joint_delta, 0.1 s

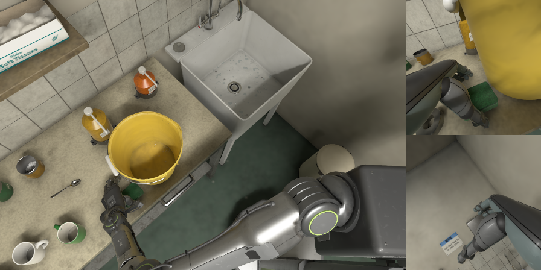R joints 77 14 97 52 -62 74, 681 60 1751, 1 100 -7, 92 2 39, 114, tips 18 -13 147, 25 124 148, 5 125 149, -15 125 145, -33 123 122. L joints -44 61 73 -3 13 104, 183 809 879, 32 -21 -93, -70 -71 -8, 114, tips 18 13 147, 25 -125 148, 4 -124 149, -15 -126 145, -33 -121 123. Torso joints 928. Camera -52 543 2111, 38 -3 -92, 3 -100 5

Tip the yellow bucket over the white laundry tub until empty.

L500501500499500502500t500501500i500499500m500500500r500500500l500499499
